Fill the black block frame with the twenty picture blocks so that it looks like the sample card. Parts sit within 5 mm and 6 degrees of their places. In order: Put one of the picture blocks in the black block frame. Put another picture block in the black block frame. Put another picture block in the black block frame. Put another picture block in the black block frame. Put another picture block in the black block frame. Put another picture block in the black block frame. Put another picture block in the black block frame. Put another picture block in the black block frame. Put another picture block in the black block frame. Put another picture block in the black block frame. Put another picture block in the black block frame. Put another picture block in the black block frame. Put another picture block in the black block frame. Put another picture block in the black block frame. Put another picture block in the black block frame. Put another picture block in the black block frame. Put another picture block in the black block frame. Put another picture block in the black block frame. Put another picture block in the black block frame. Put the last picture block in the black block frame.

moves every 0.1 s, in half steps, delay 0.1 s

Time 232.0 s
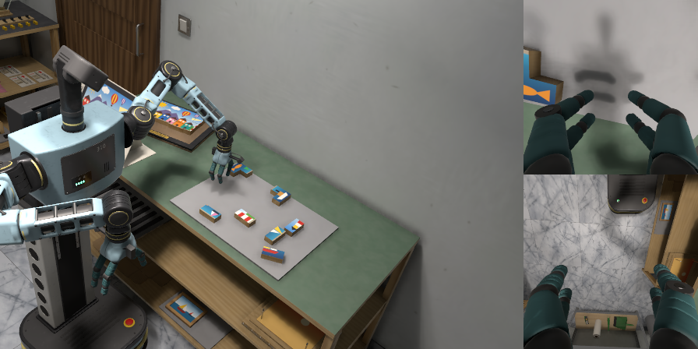C536 R446752466500600500558500581112t519434631i519566631m481566631r481434631e372708449 L505809656499600500458500409045t518531630i519470631m481470631r481530631e443713675

hold
hold
hold
hold
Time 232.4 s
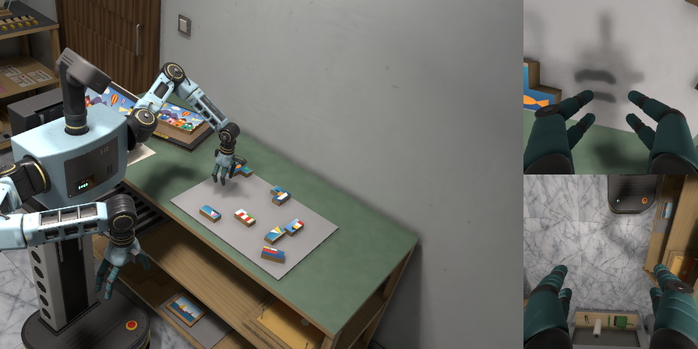C536 R447752465500600500558500581112t519434631i519566631m481566631r481434631e373708448 L506809655499600500458500409045t518531630i519470631m481470631r481530631e444713674

hold
L510492485500492500500
L521486468500484500500
L544484440501468499500
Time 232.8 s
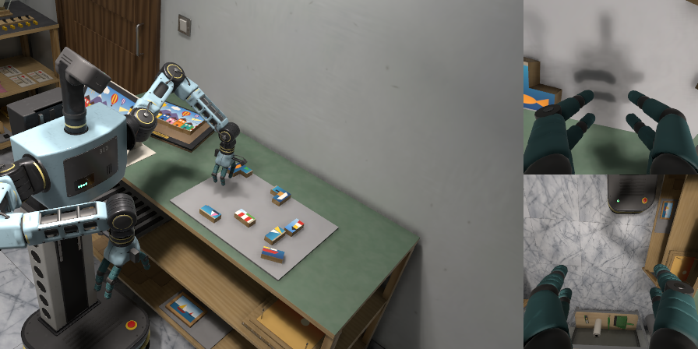C536 R447752465500600500558500581112t519434631i519566631m481566631r481434631e373708448 L507809654499600500459500409045t518531630i519470631m481470631r481530631e445714674

L564486414501454499500
L587490389501440499500
L600492371499430499500
L609496359499426499500
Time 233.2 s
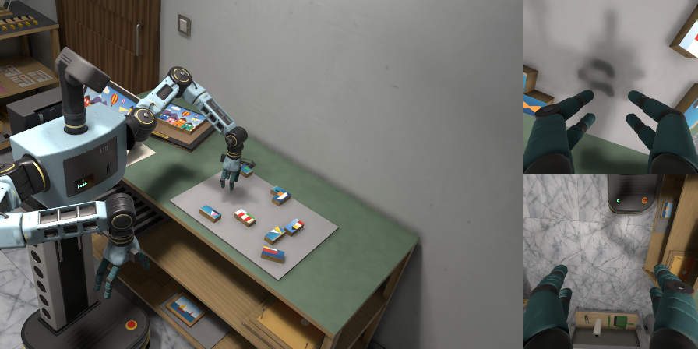C536 R447752465500600500558500581112t519434631i519566631m481566631r481434631e373708448 L518807641499600501483500401045t518531630i519470631m481470631r481530631e459719671

L610496355499422499500
L610498352500422497500
L612500351501422499500
L612502351501422499500e611562371
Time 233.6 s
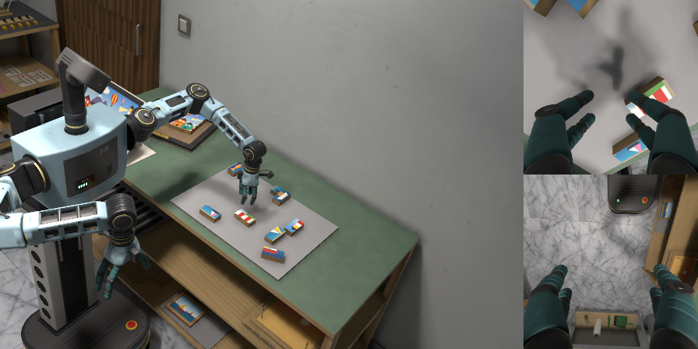C536 R447752465500600500558500581112t519434631i519566631m481566631r481434631e373708448 L538807617499600500529500404045t518531630i519470631m481470631r481530631e477731658

L610506352500422497500e602554355
L603506365501428496500
L590508381501438496500
L567512409501452496500
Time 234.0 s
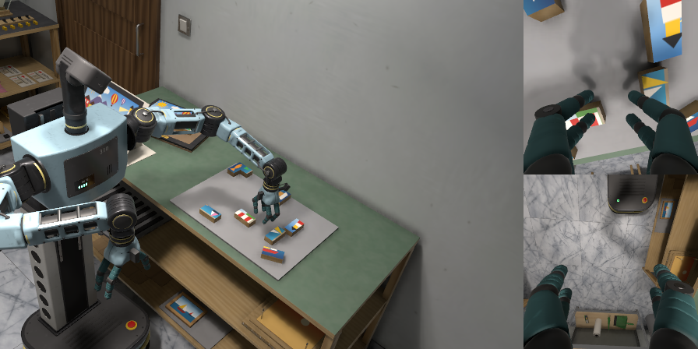C536 R447752465500600500558500581112t519434631i519566631m481566631r481434631e373708448 L553808597498600500561501421045t518531630i519470631m481470631r481530631e492739636

L546514435501466496500
L524512465501480496500
hold
L504500496
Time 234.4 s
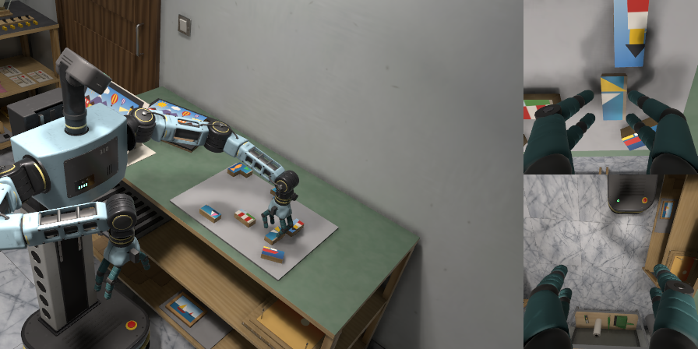C536 R447752465500600500558500581112t519434631i519566631m481566631r481434631e373708448 L561810587499600500575501434045t518531630i519470631m481470631r481530631e495741624

hold
hold
hold
L497500500
L496504501
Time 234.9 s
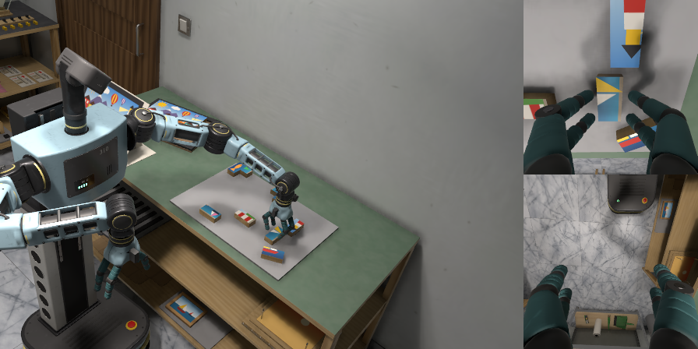C536 R447752465500600500558500581112t519434631i519566631m481566631r481434631e373708448 L561810587500600500575500434045t518531630i519470631m481470631r481530631e495741624

L497508503
L497510503
L497512503
L496514501
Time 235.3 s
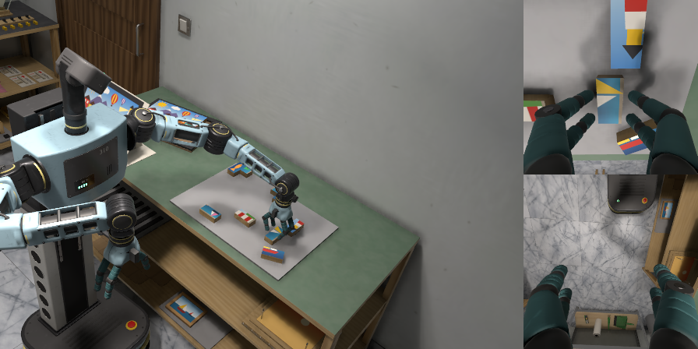C536 R447752465500600500558500581112t519434631i519566631m481566631r481434631e373708448 L561812587500600500575500434045t518531630i519470631m481470631r481530631e495741624

L497514500
L497514500
L497514500
L497512500
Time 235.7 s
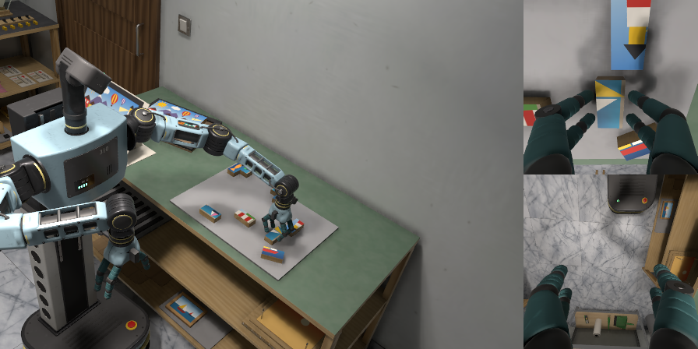C536 R447752465500600500558500581112t519434631i519566631m481566631r481434631e373708448 L561815587500600500575500434045t518531630i519470631m481470631r481530631e495742623

hold
hold
Li500501500m500501500r500499500
Lt500489500i500511500m500511500r500489500
hold
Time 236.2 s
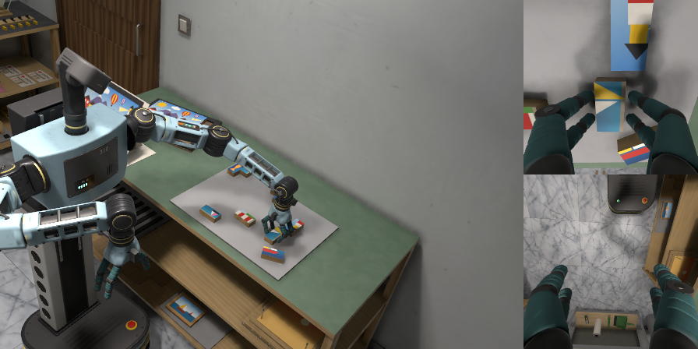C536 R447752465500600500558500581112t519434631i519566631m481566631r481434631e373708448 L561816587500600500575500434044t518530630i519470631m481470631r481530631e495743623

Lt500498500i500501500m500501500r500499500
Lt500499499i500506498m500505498r500495498
Lt500495498i500512496m500512496r500489496
Lt500492498i500515496m500515496r500486496
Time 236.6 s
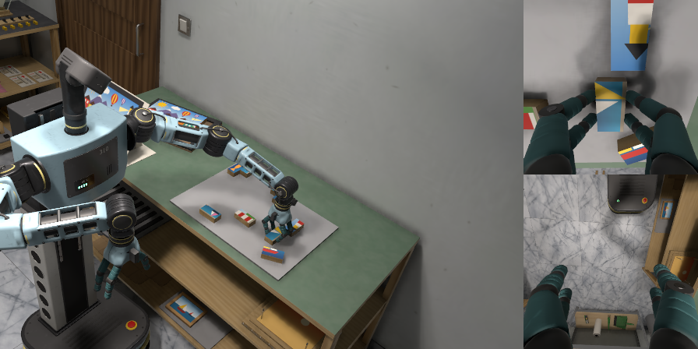C536 R447752465500600500558500581112t519434631i519566631m481566631r481434631e373708448 L561816587500600500575500434035t518526631i519475631m481475630r481526631e495743623

hold
Lm500513497
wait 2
L497486500
L497474500
L497456500
L494446503500498500500
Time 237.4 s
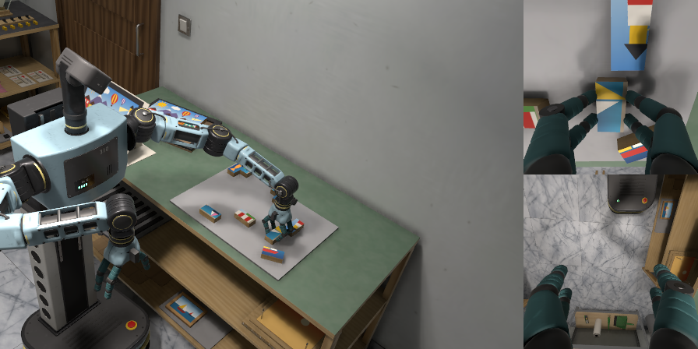C536 R447752465500600500558500581112t519434631i519566631m481566631r481434631e373708448 L561814587500600500575500434035t518526630i519475631m481475631r481526631e495742624

L487450515500490500500
L476460532500478500500
L458472560500460500500
L441480589499444501500
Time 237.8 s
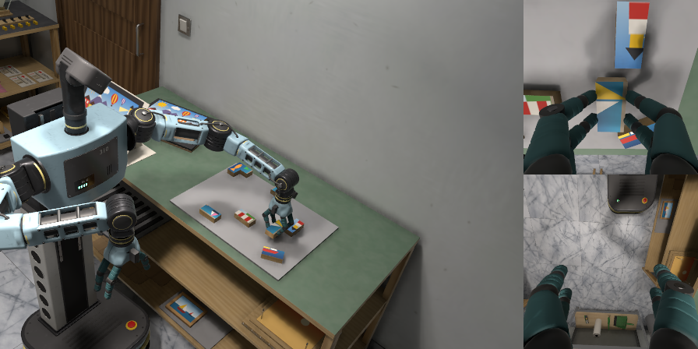C536 R447752465500600500558500581112t519434631i519566631m481566631r481434631e373708448 L560807590500600500579500439035t518526630i519475631m481475631r481526631e494739631

L424486617499426501500
L411490635499414501500
L404492645499406501500
L400496649500404503500
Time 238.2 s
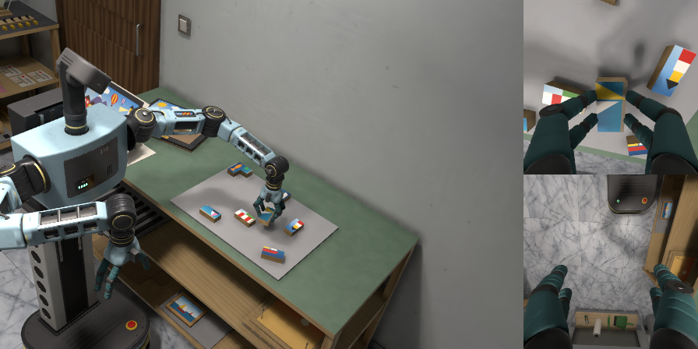C536 R447752465500600500558500581112t519434631i519566631m481566631r481434631e373708448 L549805607501600500596499474035t518526630i519475631m481475631r481526631e483734652

L398496650500402503500
L398498650500402503500
L398498650500402503500
L398500650500402503500e391438560
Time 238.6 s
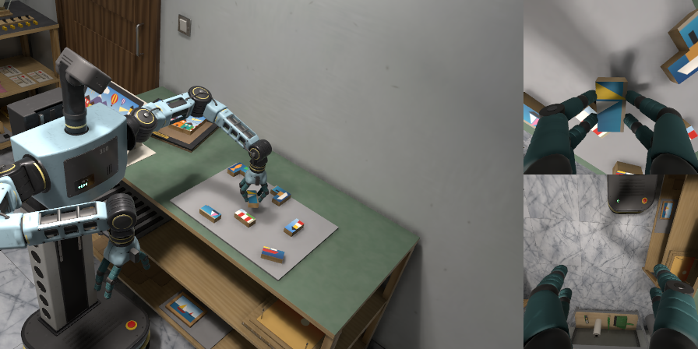C536 R447752465500600500558500581112t519434631i519566631m481566631r481434631e373708448 L532805633501600500595499531035t518526630i519475631m481475631r481526631e467724667

L398502651500402503500e391444549
L400504649499404501500
L408504638499410501500
L420504621499420501500
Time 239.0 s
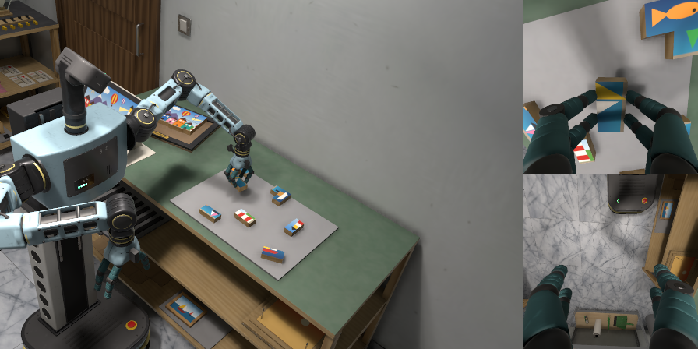C536 R447752465500600500558500581112t519434631i519566631m481566631r481434631e373708448 L518805654501600500571499570035t518526630i519475631m481475631r481526631e450715673

L438504591499440501500
L457506565501458501500
L473504538501476501500
hold
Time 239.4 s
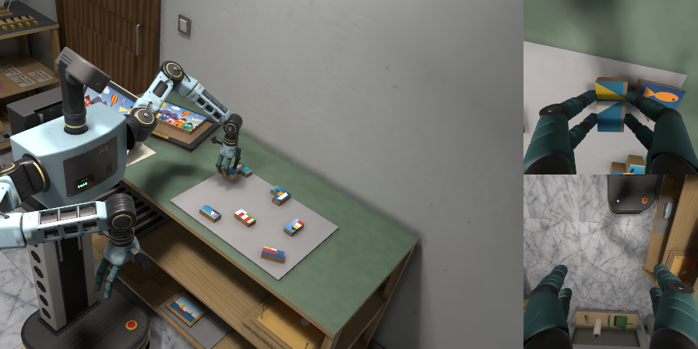C536 R447752465500600500558500581112t519434631i519566631m481566631r481434631e373708448 L509806668500600499545500589035t518526630i519475631m481475631r481526631e443712674

hold
hold
hold
hold
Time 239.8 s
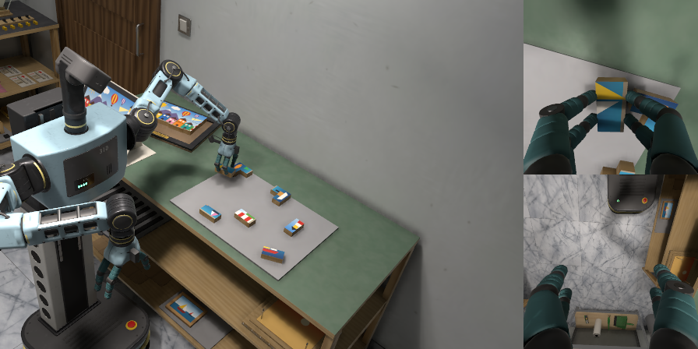C536 R447752465500600500558500581112t519434631i519566631m481566631r481434631e373708448 L508806669500600500542500591035t518526630i519475631m481475631r481526631e443711674

B498500500
B492502500
B483503500
B474505501
B466506501
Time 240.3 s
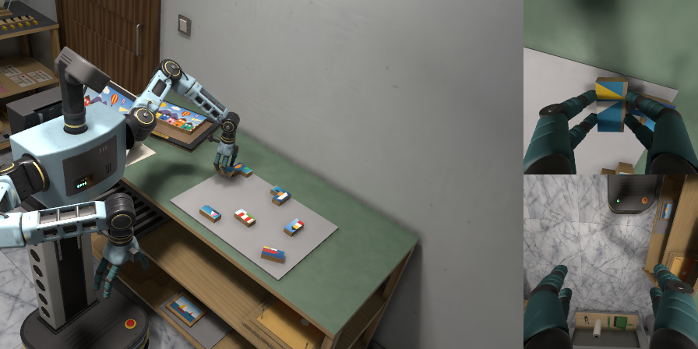C536 R444752468499600500558500581112t519434631i519566631m481566631r481434631e368708452 L505807672499600500542500591035t518526630i519475631m481475631r481526631e438711679

B458508501
B450510501
B444511501
B439512501
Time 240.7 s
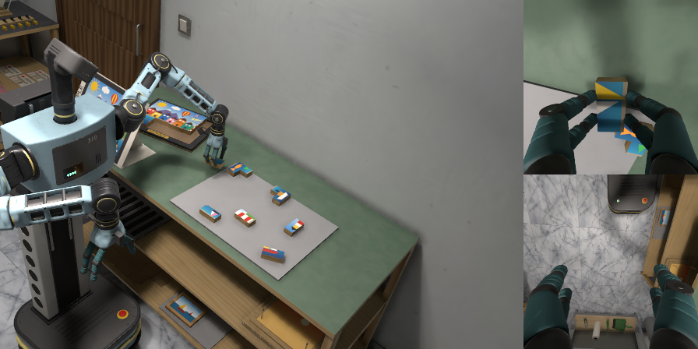C536 R431752482500600500558500582112t519434631i519566631m481566631r481434631e355708467 L491806687500600500542500591035t518526630i519475631m481475631r481526631e423711694

R496498501 B434512501
B431513502
B430513502
B429513502
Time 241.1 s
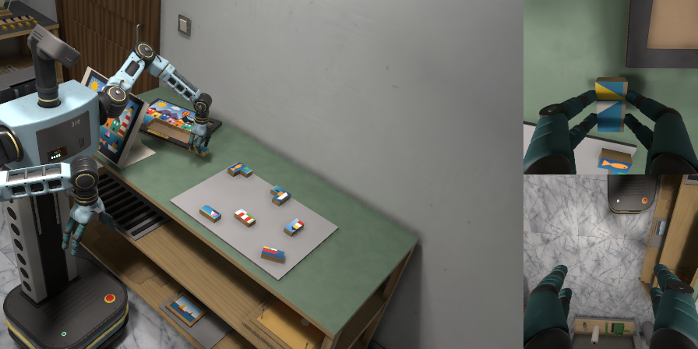C536 R412752503500600500557500582112t519434631i519566631m481566631r481434631e336708488 L471806708500600500541500591035t518526630i519475631m481475631r481526631e403711715

B429513501
B431513501
B434513501
B438512502
